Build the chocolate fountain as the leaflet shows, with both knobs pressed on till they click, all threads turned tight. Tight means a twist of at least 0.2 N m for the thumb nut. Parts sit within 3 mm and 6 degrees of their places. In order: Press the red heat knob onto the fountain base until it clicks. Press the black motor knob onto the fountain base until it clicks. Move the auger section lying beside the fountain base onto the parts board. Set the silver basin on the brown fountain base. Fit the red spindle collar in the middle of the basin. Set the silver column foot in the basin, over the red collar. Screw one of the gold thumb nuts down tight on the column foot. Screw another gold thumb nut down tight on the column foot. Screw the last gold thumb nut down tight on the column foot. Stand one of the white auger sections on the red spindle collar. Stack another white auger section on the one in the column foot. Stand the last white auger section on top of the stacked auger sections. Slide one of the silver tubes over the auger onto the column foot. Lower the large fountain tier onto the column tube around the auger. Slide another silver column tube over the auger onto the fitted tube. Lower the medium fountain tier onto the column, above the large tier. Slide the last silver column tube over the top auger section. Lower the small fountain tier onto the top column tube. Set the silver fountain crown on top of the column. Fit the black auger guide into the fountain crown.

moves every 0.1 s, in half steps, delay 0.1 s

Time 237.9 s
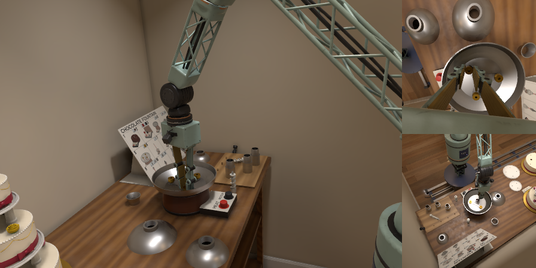C519 R475635504500600500432500574025e531455462

R500500500500550500500
R500500500500550500500
R500500500500544500500
R500500500500528500500
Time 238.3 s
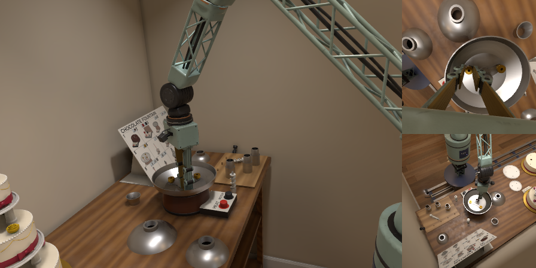C519 R475635504500600500461500592026e531456462

hold
hold
hold
R500500500500506500500
R500500500500514500500
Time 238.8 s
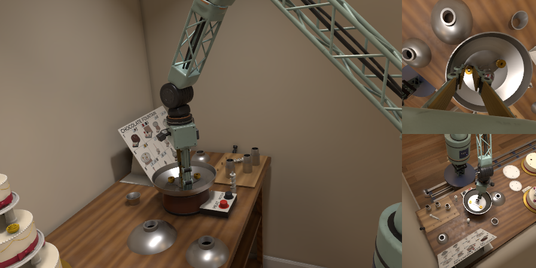C519 R475635504500600500468500595025e531456462

R500500500500518500500
R500500500500518500500
R500500500500518500500
R500500500500518500500
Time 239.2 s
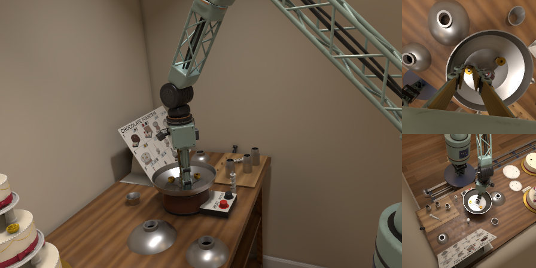C519 R474635504500600500478500598025e531456462

hold
hold
hold
R500500500500504500510
R500500500500504500506
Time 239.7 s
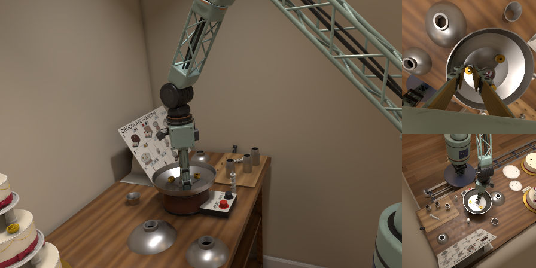C519 R474635504500600500484500599025e531456462

hold
hold
R500490500
R500474500
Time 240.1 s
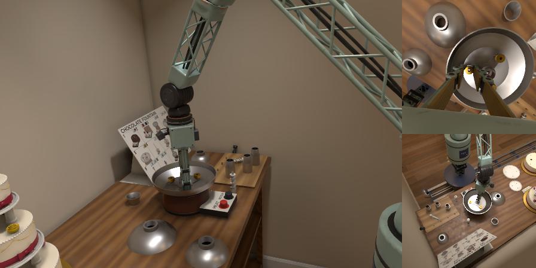C519 R475635504500600500485500599032e531456462

R509456506
R524444516
R545442530
R562446544
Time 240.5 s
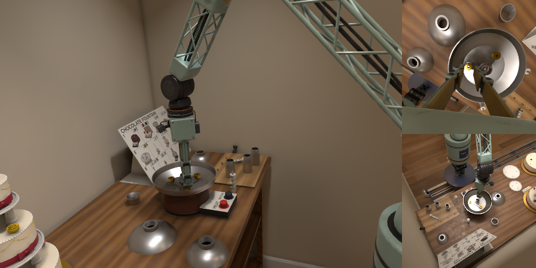C519 R477627505500600500485500599032e536451460

R576458554500500498508
R586468560
R590480561500500498500
R591492563
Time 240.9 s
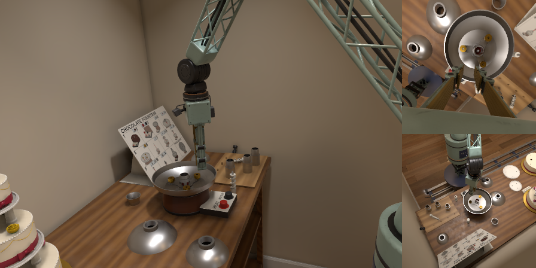C519 R494617518499600500485500599040e552443464

R588506561
R585522558
R576536552
R559550541
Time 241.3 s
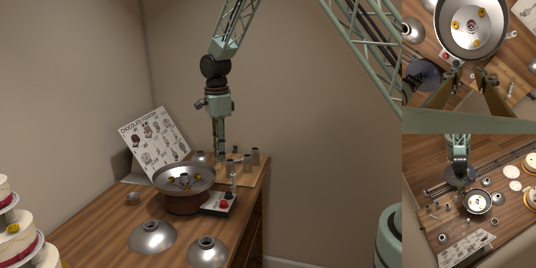C519 R512618530499600499485501599040e561444473

R541556528
R524554516
R512548508
R503540504
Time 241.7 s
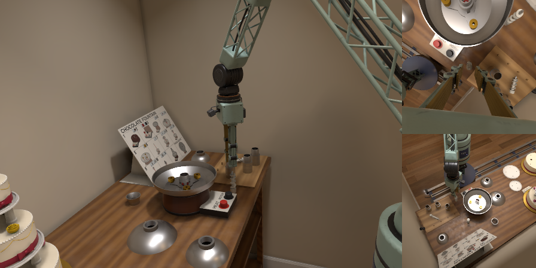C519 R520628535499600499485501599040e561448480

R500530500
R500520500
R500512498
R500508500
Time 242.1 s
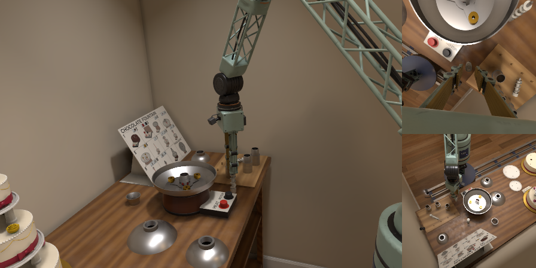C519 R520635536500600500485500599040e558452483

hold
R500502500
hold
hold
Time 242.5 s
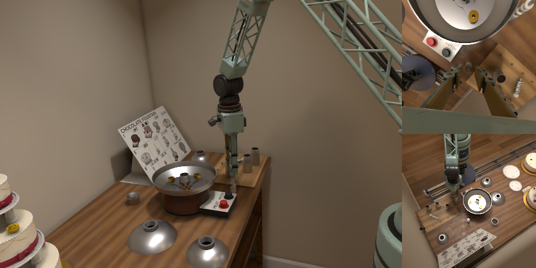C519 R520636536500600500485500599040e558452484

hold
R500514500500502500500
R500528500
R500540500500502500500
R500538498
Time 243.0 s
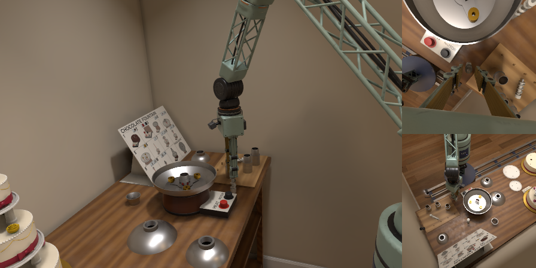C519 R520641536500600500486500599040e556456486

R500530498
R500522500
R500510500
R500504500
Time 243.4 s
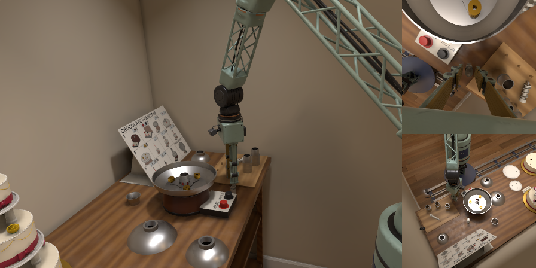C519 R520646535500600500487500599040e554459489

R500500500
R500500502500500500471
hold
R500500500
hold
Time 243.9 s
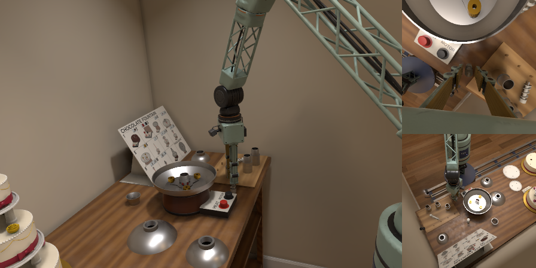C519 R520646536500600500487500599035e554459489

hold
hold
hold
hold
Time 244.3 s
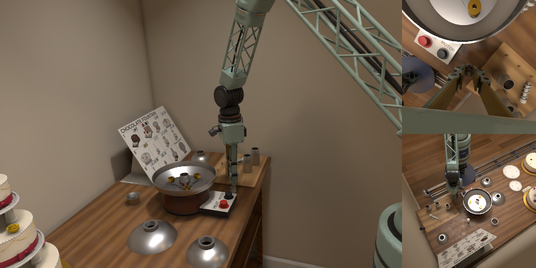C519 R520646535500600500487500599022e554459489

R500482500
R500458500
R498430498500498500500
R491414498500496500500
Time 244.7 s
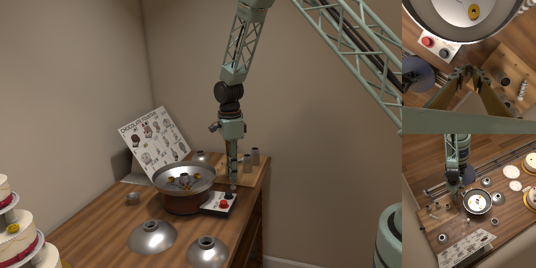C519 R520638535500600501486499599022e557453484

R478400492500494500500
R465394487498492498500
R449402482498492498500
R434410479498492498500
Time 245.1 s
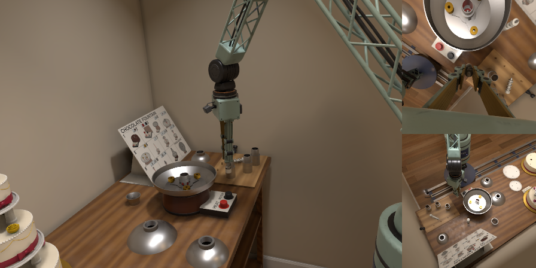C519 R513617533500600501481499598022e561443472

R419424472498490500500
R408436470498490500500
R401454467498490500500
R397470464498490500500
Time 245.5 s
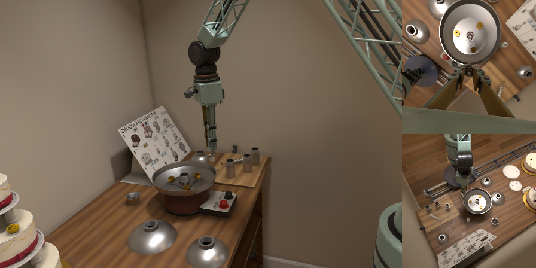C519 R495602527501600500475500597022e556440463

R399490466498492502500
R408504470498492502500
R428520476499494504500
R447534482501496504500
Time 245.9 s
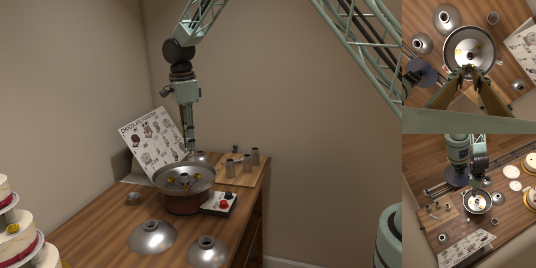C519 R476602520502600500469501595022e545445460

R471540490501498504500
R487538495
R498530498
R500520500
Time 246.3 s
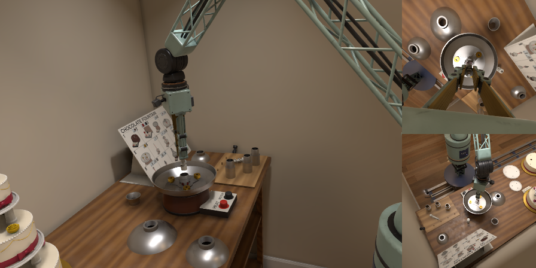C519 R472609519501600500468500595022e541448461

R500512500
R500508500
hold
hold
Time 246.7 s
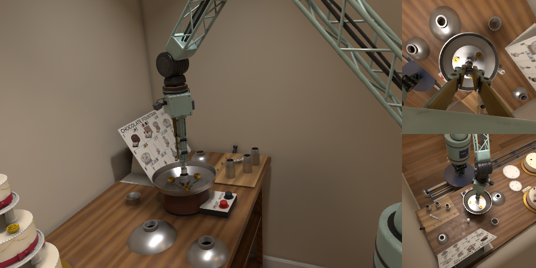C519 R472611519500600500468500595022e540449462

hold
R500502500
R500506500500498500500
R500508500
R500508500
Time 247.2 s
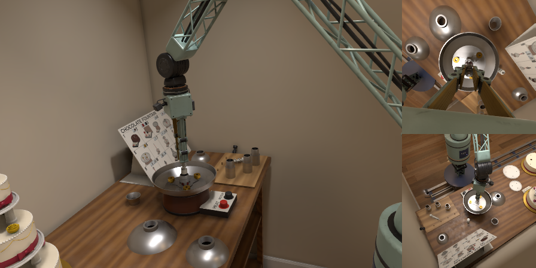C519 R472612519500600500468500595022e540449462

R500508500
R500510500
R500510500
R500510500
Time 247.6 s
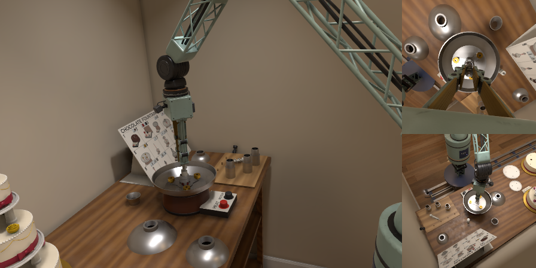C519 R472614519500600500468500595022e540450463

R500510500
R500510500
R500510500
R500510500
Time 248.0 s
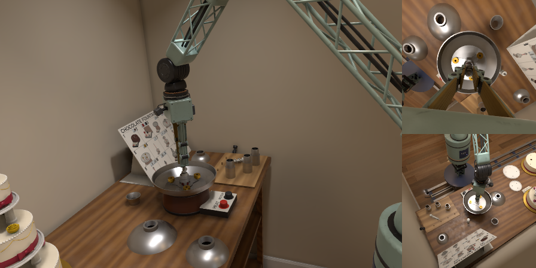C519 R472616519500600500468500595022e539451463

R500510500
R500510500
R500510500
R500512500
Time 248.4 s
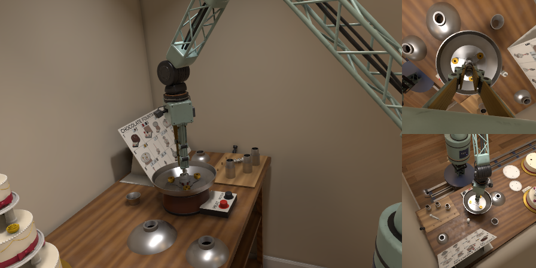C519 R472619519500600500468500595022e538452464

R500512500
R500510500
R500510500
R500510500
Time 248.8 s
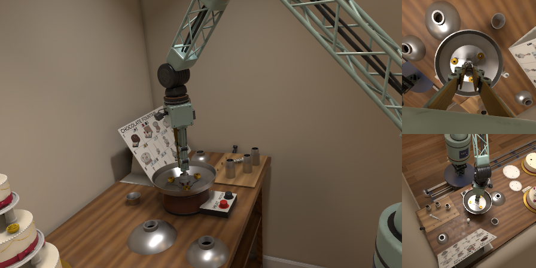C519 R472621519500600500468500595022e537453465

R500512500
R500510500
R500508500
hold
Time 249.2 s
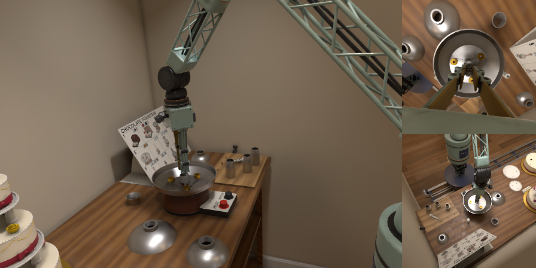C519 R472623519500600500468500595022e536454466

hold
R500502500500500500511
hold
hold
hold
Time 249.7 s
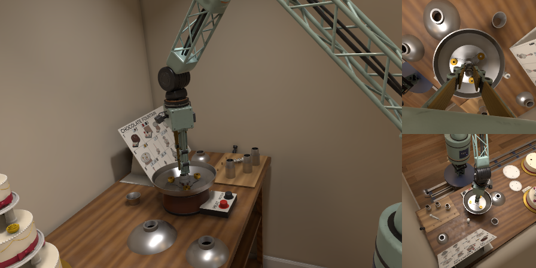C519 R472624519500600500468500595034e536455466

R500488500
R500472500
R500450500
R500434500
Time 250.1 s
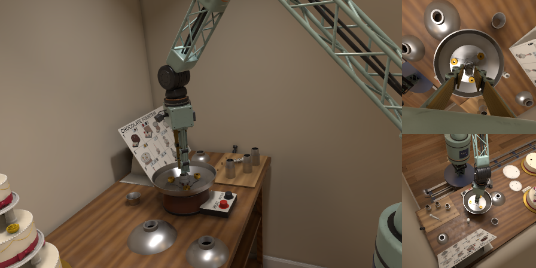C519 R472619519500600501468499595034e538452464

R498432502500496498500
R499438506498490498500
R496450519498482498500
R493452536500476500500
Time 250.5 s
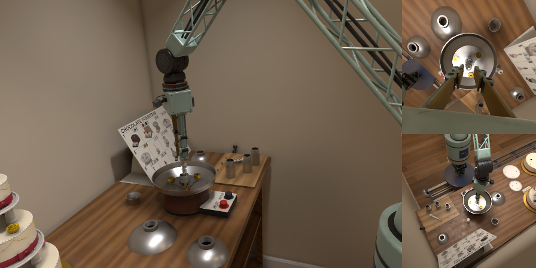C519 R472606520500600500463500593034e543447461

R487462558500472500506
R486482579500468500500
R484508593500464500500
R483530595500460500500
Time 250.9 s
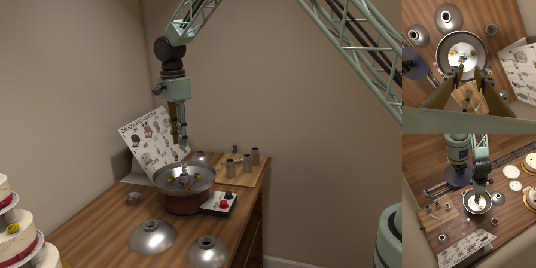C519 R469599533500600500444500583040e542452468

R482548591500460500500
R483562585502462502500
R487570576502462502500
R489576568504462501500
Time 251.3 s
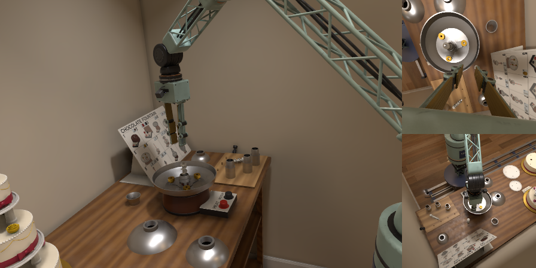C519 R466607549501600498425502566040e537462479

R491578553505466503500
R493572536505470503500
R497560523505476503500
R497552515502482502500
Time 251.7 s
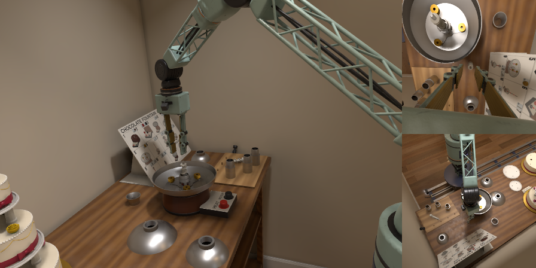C519 R464622560501600499411501545040e532475489

R500544508502488502500
R499538504
R500532500502498502500
R500524500
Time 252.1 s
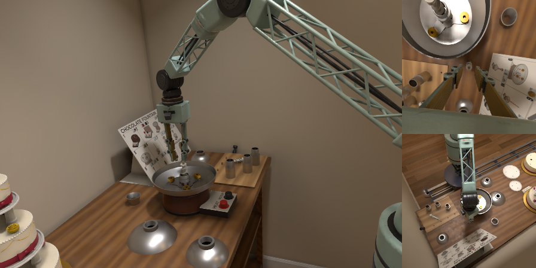C519 R464633563500600499407501536040e530481493

R500516500
R498508500
R500504500
hold
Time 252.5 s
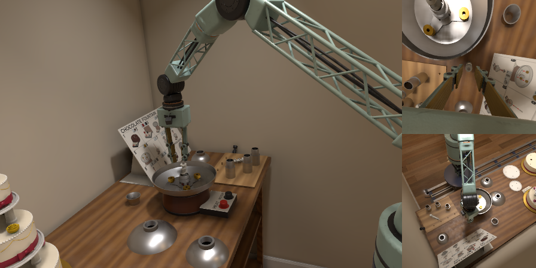C519 R464636563500600500407500536040e529482493

hold
hold
R500514498500498500500
R500530498
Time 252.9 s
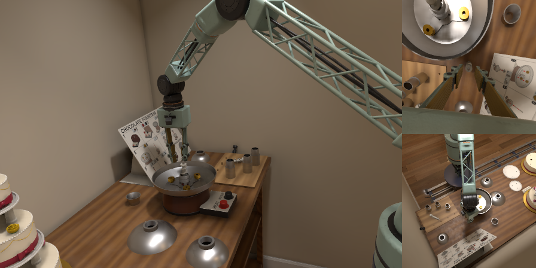C519 R464636563500600500407500536040e529482493

R500540498
R500538500500498500500
R500532500
R500524500
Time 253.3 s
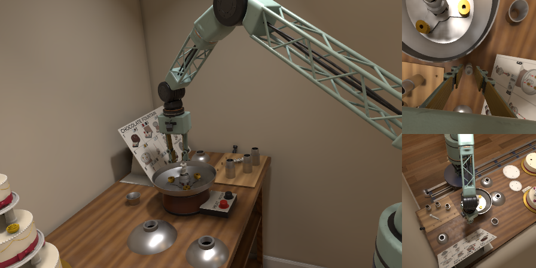C519 R464644562500600500406500534040e528486495

hold
R500504500
hold
R500500500500500500471
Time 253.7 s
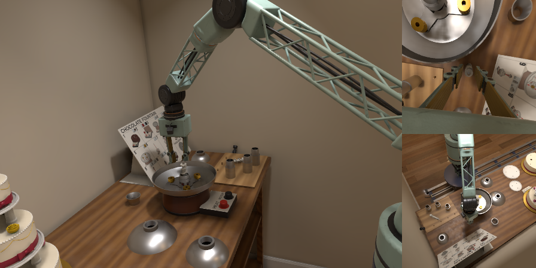C519 R464646562500600500406500534040e527488495

hold
hold
hold
hold
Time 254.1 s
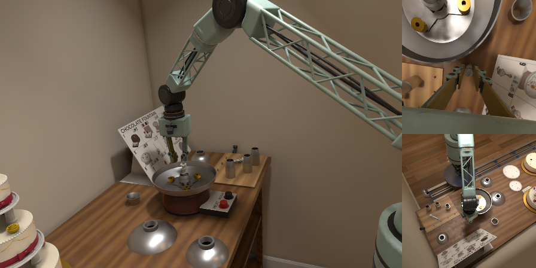C519 R464646562500600500406500534024e527487495

hold
hold
hold
R500482500
R500462500
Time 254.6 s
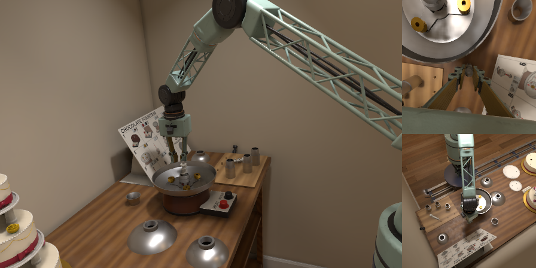C519 R464646562500600500406500534022e527487495

R500434500
R500416500
R501398496500504498500
R502390489500506498500
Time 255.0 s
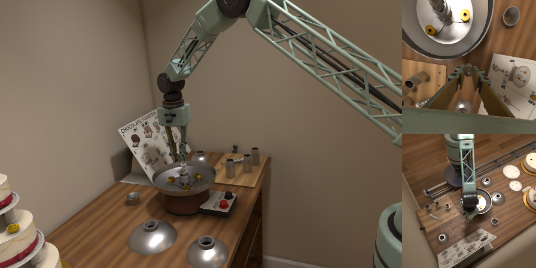C519 R464628562500600501406499535022e531477490

R504390479498508498500
R506392470498508498500
R508396458498508498500
R511402445498508498500
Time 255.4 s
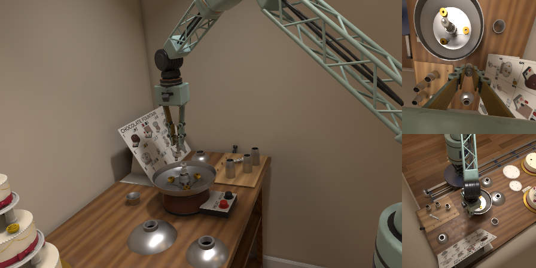C519 R465608557499600501408499540022e536467484

R513414432498510498500
R514424420498510498500
R516440409498508498500
R519456402497508496500
